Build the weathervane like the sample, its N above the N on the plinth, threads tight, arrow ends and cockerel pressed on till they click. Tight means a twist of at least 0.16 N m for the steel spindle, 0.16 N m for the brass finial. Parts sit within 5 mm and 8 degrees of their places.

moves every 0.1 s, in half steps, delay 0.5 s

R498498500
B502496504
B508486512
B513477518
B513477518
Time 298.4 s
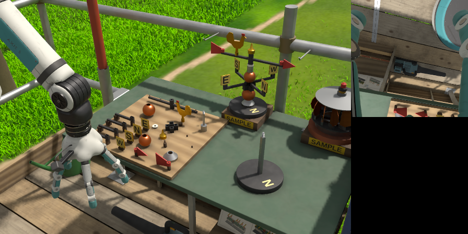C533 R437661434500600500475500597158t500410647i585472647m553573647r447573647l415472647e369530466

B507487510
hold
B499501500
B500500501
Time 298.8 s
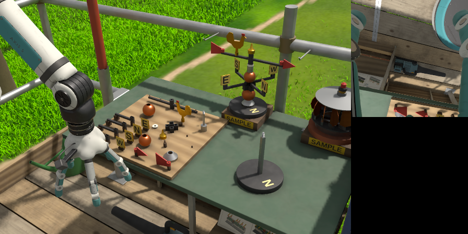C533 R440661435500600500472500596158t500410647i585472647m553573647r447573647l415472647e371530465

B501498502
B502496503
B503495504
B503494504
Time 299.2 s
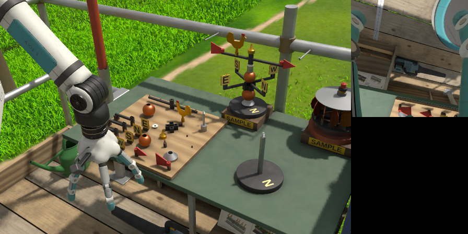C533 R445661433500600500470500595158t500410647i585472647m553573647r447573647l415472647e376529462

B503494505
B503494505
B504493506
B504492506
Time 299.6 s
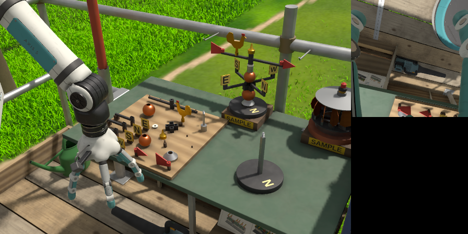C533 R447661433500600500469500595158t500410647i585472647m553573647r447573647l415472647e377530461

B505492507
B505492507
B505492507
B505491507
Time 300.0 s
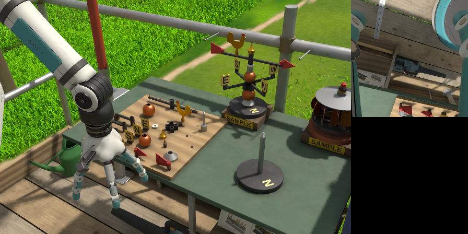C533 R450661433500600500468500595158t500410647i585472647m553573647r447573647l415472647e380530460

B505491507
B505490508
B505490508
B505490508
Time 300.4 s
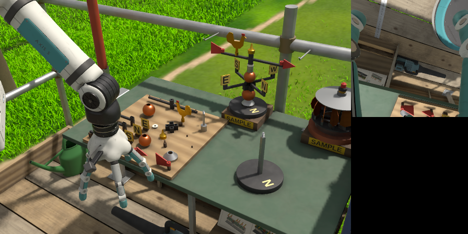C533 R454661433500600500466500594158t500410647i585472647m553573647r447573647l415472647e383530458

B505491508
B505491508
B505491507
B505491507
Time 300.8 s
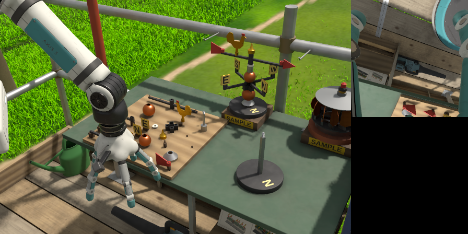C533 R458661433500600500464500593158t500410647i585472647m553573647r447573647l415472647e386530457

B504492507
B504492506
B504493506
B504493506
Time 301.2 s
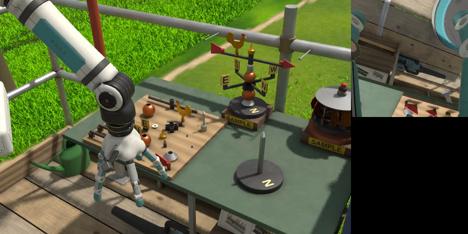C533 R462661433500600500461500592158t500410647i585472647m553573647r447573647l415472647e390530455

B503494505
B503494504
B503495504
B503496504
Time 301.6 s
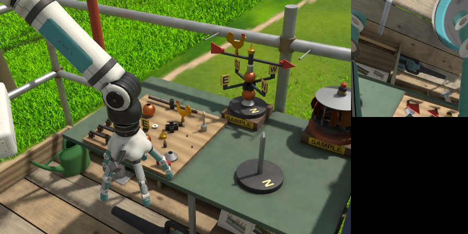C533 R466661432500600500460500592158t500410647i585472647m553573647r447573647l415472647e393530454

B502497503
B501497502
B501498502
hold
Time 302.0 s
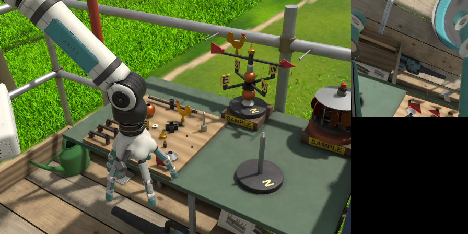C533 R468661433500600500458500591158t500410647i585472647m553573647r447573647l415472647e396530452

hold
hold
hold
hold
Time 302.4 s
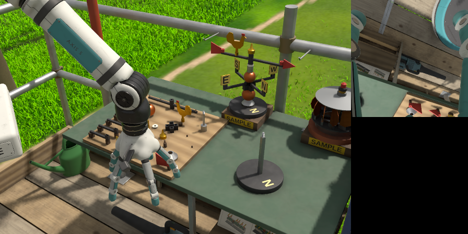C533 R470661433500600500458500591158t500410647i585472647m553573647r447573647l415472647e397530452

hold
hold
hold
hold
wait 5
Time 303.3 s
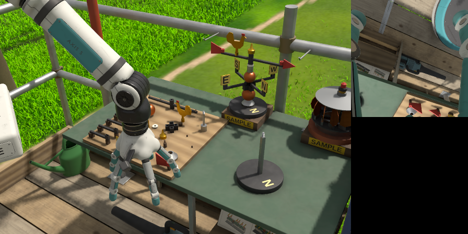C533 R470661433500600500457500590158t500410647i585472647m553573647r447573647l415472647e397530452

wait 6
B505497501
B514490503
B526482505
B536475507
B543471508
B546469509
B546470509
B541472509
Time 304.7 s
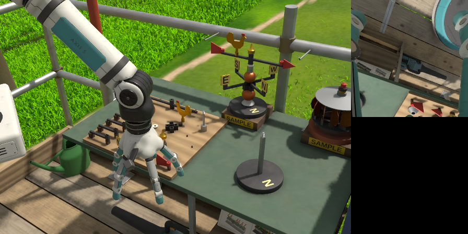C533 R476661433500600500457500590158t500410647i585472647m553573647r447573647l415472647e404530451

B534477507
B525484504
B512492502
B503495505
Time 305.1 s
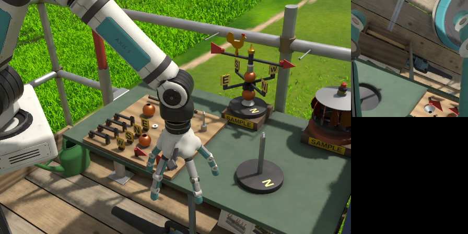C533 R501661433500600500454500589158t500410647i585472647m553573647r447573647l415472647e427530449

B502488516
B507476531
B512464545
B517454555
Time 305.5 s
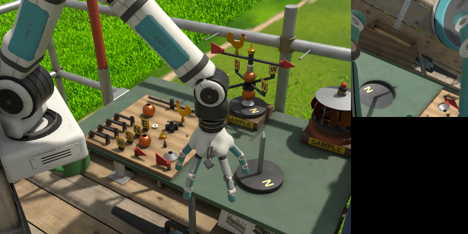C533 R515661433500600500453500588158t500410647i585472647m553573647r447573647l415472647e440529449

B520448564
B521445569
B522444571
B522446569
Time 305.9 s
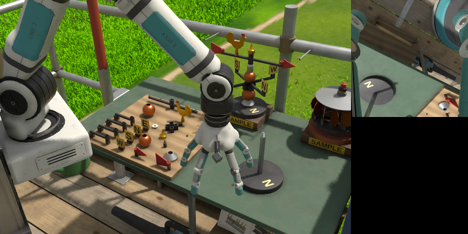C533 R522661438500600500446500584158t500410647i585472647m553573647r447573647l415472647e447529447

B520450564
B517457555
B513466543
B508477530
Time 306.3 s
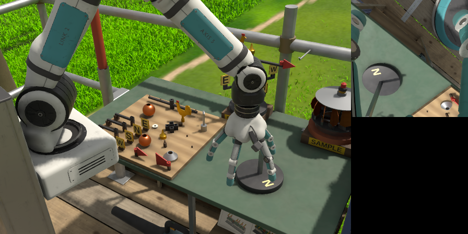C533 R539661447500600500432500573158t500410647i585472647m553573647r447573647l415472647e461529444

B503489515
hold
hold
hold
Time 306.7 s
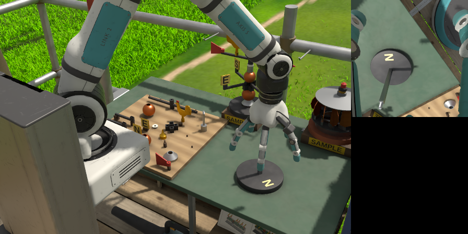C533 R555661462500600500419500559158t500410647i585472647m553573647r447573647l415472647e479529444

hold
hold
hold
hold
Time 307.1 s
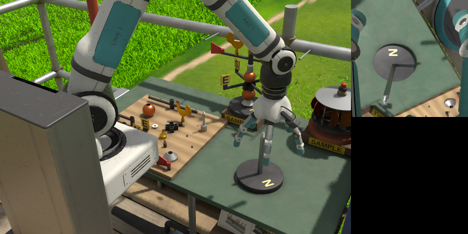C533 R557661466500600500417500556158t500410647i585472647m553573647r447573647l415472647e484529444

hold
R498498498
Re500508502
Re496514501
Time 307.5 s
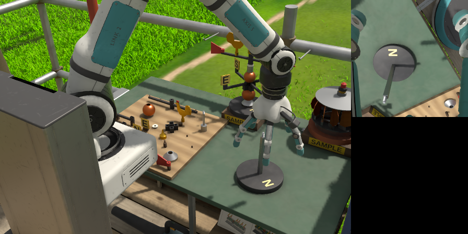C533 R557661465500600500417500556158t500410647i585472647m553573647r447573647l415472647e484529444

Re492520500
Re490524500
R498498498e487526499
Re485530499
Re485532499
Re485534499
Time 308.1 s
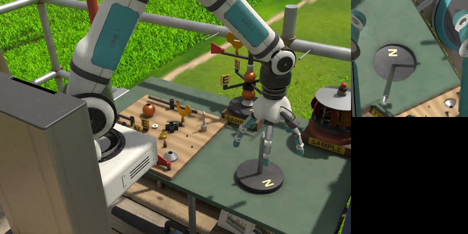C533 R557661465500600500417500556158t500410647i585472647m553573647r447573647l415472647e483530444

Re485534499
Re487536499
Re489534498
Re492532500
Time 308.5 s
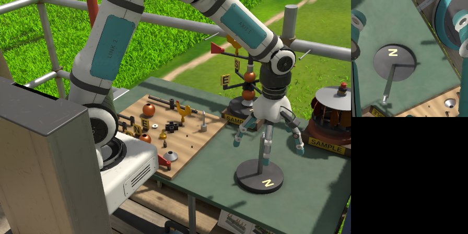C533 R557661465500600500417500556158t500410647i585472647m553573647r447573647l415472647e479535443

Re496526501
R500502498e498522502
Re502518502
hold
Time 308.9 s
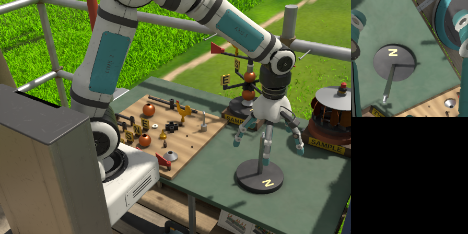C533 R557661465500600500417500556158t500410647i585472647m553573647r447573647l415472647e474542441

hold
hold
hold
hold
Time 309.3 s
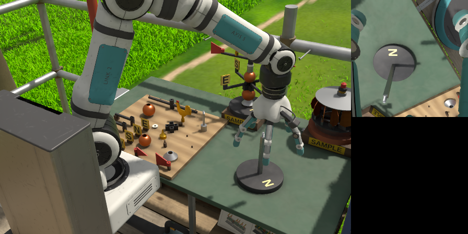C533 R557661465500600500417500556158t500410647i585472647m553573647r447573647l415472647e471548441

R493498504500498500500t500501500i499500500m499499500r501499500l501500500
R487496509500494500500t500505500i495502500m497496500r503496500l505502500
R479498515498488500500t500508500i492503500m495494500r505494500l508503500
R472504522498484502500t500510500i491503500m494492500r506492500l509503500
R464510532498478502500t500510500i491503500m494492500r506492500l509503500
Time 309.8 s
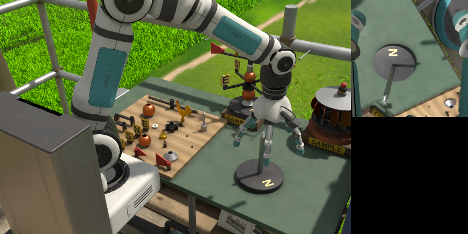C533 R557661465500600500417500556158t500410647i585472647m553573647r447573647l415472647e471548441

R457514538498474502500t500508500i490503500m494492500r506492500l510503500
R450516543496470503500t500506500i490503500m494491500r506491500l510503500
R447520548496468503500t500505500i490503500m494491500r506491500l510503500
R445522550498468502500t500506500i490503500m494491500r506491500l510503500
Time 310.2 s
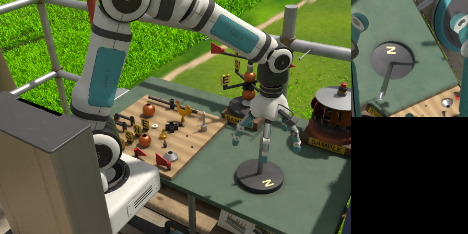C533 R555661467500600499415500552153t500415647i580474647m550569647r450569647l420474647e469548441

R445522548499468504500t500507500i490503500m494491500r506491500l510503500
R444522546497468505500t500508500i490503500m493491500r507491500l510503500
R447524548499468504500t500508500i489504500m493491500r507491500l511504500
R447526548499466506500t500508500i489504500m493491500r507491500l511504500
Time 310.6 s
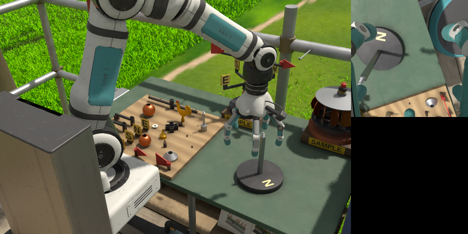C533 R546663476498600497406499535129t500426647i568478647m542558647r458558647l432478647e466547443

R447526548499468506500t500508500i489504500m493491500r507491500l511504500
R447526548499468504500t500508500i489504500m494491500r506491500l511504500
R446526546499468504500t500509500i495502500m497495500r503495500l505502500
R446528546499468506500t500510500i495501500m497496500r503496500l505501500
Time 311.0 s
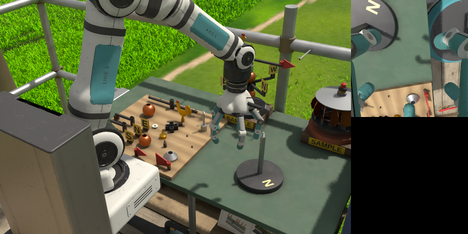C533 R532669488497600493400497508103t500436647i555482647m534546647r466546647l445482647e464547446

R448528545499468506500t500511500
R448528547499468506500t500505499i490503498m494492498r506492498l510503498
R448530547499470506500t500518494i474508490m484478490r516478490l526508490
R448530545499470506500t500503500i501500500m501501500r499501500l499500500
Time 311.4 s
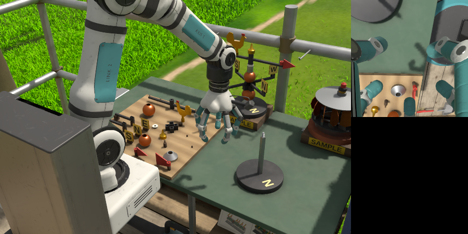C533 R521675499495599491402494483079t500446647i542487647m526536647r474536647l458487647e464548452

R448532545500470508500t500499501
R450532545502470508500
R454534542501472506500
R456532536501474506500
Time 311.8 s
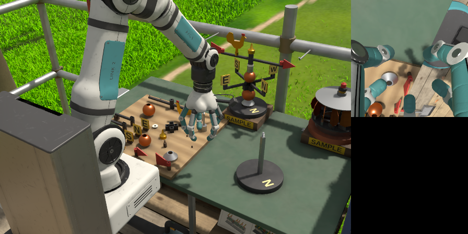C533 R509681509494599488409489460062t500457646i535488646m522530646r478530646l465488646e465550459

R462532532501478506500
R469528527501482506500
R476526521501484504500
R483524516501488504500
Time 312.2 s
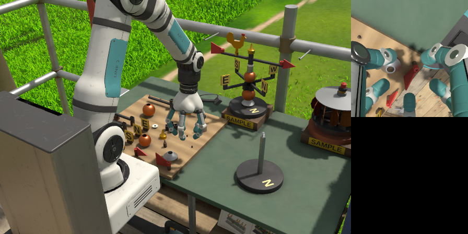C533 R499687518492599485419485443062t500460646i536488646m523531646r477531646l463488646e465553466

R487522509500492502500
R493516504
R496512499
R500506498
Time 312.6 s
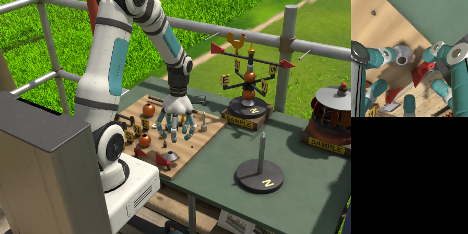C533 R490695526490598483432481429066t500459646i538488647m524533647r476533647l462488647e465557476

hold
R502498498
hold
hold
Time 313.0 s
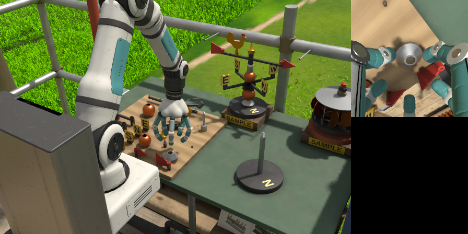C533 R487699529490598483437481425066t500459646i538488647m524533647r476533647l461488647e465559479

hold
R499498496
hold
R501498496
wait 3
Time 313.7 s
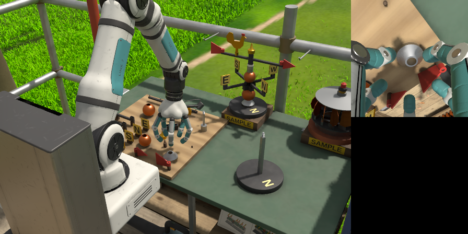C533 R487700529490598483436481425066t500459646i538488647m524533647r476533647l461488647e465560479

R497514495
R494530491
R493544487
R493548485
R493540487
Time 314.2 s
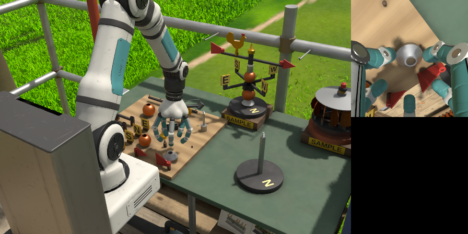C533 R487700529490598483436481425066t500459646i538488647m524533647r476533647l461488647e465560479

R496526491
R499514494
R500504498500500502500
hold
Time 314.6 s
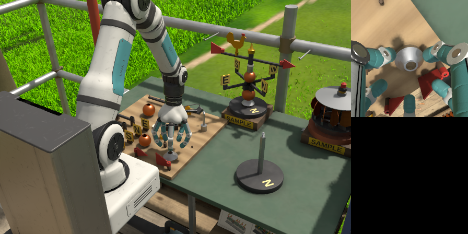C533 R486707527490598483436481425066t500459646i539488647m524533647r476533647l461488647e467563483

hold
hold
R501502496
R499506496
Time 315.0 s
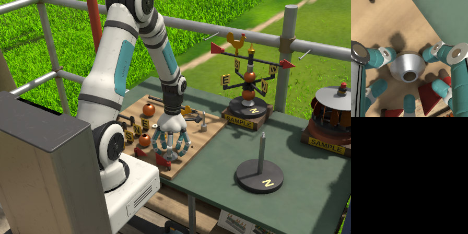C533 R485712526490598483436480425066t500459646i539488647m524533647r476533647l461488647e468565485

R499506496
R499506496
R499506496
R499506496
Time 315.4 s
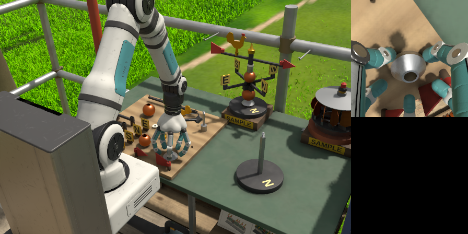C533 R485712526490598483437480425066t500459646i539488647m524533647r476533647l461488647e468565485

R499506496
R499506496
R499506496
R499508496
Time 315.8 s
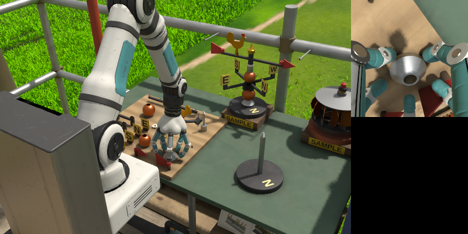C533 R485714525490598483437480425066t500459646i539488647m524533647r476533647l461488647e468566486

R500498498
R499498496
hold
hold
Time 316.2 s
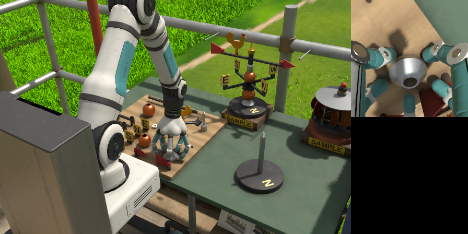C533 R485715525490598483436480425065t500460646i539488647m524533647r476533647l461488647e469566487

hold
hold
R501502496t500501501i498501500m499498500r501498500l502501500
R501504496t500504500i495502500m497496500r503496500l505502500
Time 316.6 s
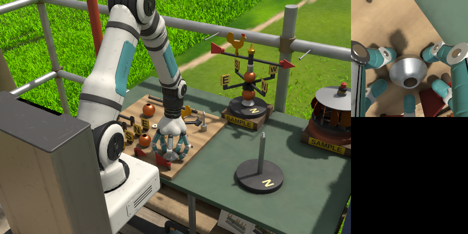C533 R485715525490598483437480425065t500459646i539488647m524533647r476533647l461488647e469566487

Rt500504500m497496500r503496500
Rt500505500i495501500m497496500r503496500l505501500
Rt500504500i495501500m497496500r503496500l505501500
Rt500504500i495501500m497496500r503496500l505501500
Rt500504500i495502500m497496500r503496500l505502500
R499502496t500504500i495502500m497496500r503496500l500501500
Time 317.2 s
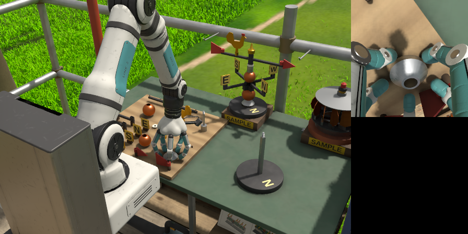C533 R485715525490598483437481425060t500461646i536489647m522531647r478531647l464489647e469566487

R499502496500500500500t500504501i499500500m497496500r503496500
Rt500499501m497496500r503496500
Rt500498500m497496500r500500499l500499500
R499500496t500502499i497501499m499499499r502498499l503500499
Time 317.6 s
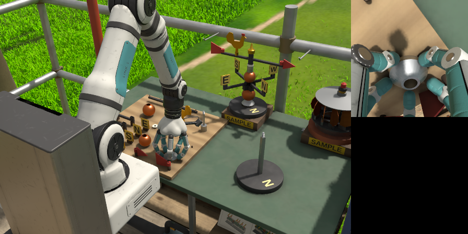C533 R485716525490598483437481425048t500467646i530490647m519525647r481525647l470490647e469566487

R500488498t500507498i491503497m496495497r505493497l508502497
R502472498t500508498m496494497r505493497l509503497
R505456495500502500500i493502497m496494497r505494497
R514446491500504500500t500504499i494502498m496495498r504495498l506502498
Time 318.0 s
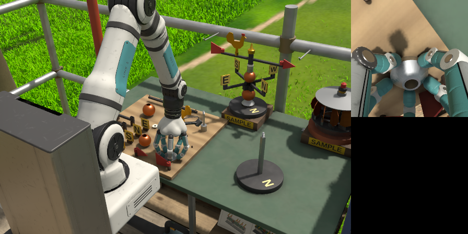C533 R485715525490598483436481425043t500468647i530491647m516522647r483523647l469491647e469566487

R540438484500510500500t500498501i503499502m502503502r498503502l496499502
R562432475500516500500t500500502i501499503m501501503r499501503l499499503
R579430467500520500500t500501502i500500503m500500503r500500503l500500503
R587430466500522500500t500503501i497501501l503501501
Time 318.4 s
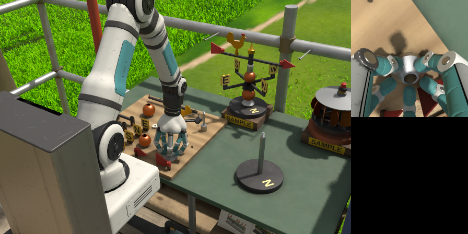C533 R485712525490598483436481425030t500474645i522493645m513517645r487518644l476492645e468565485

R590434463500522498500t500505500i495502500m497496500r503496500l505502500
R592438463500522498500t500505500i495502500m496495500r503495500l506502500
R594440462500524500500t500505500i495502500r503495500l505502500
R596442462500524500500t500505500i495502500m496495500r503495500l506502500
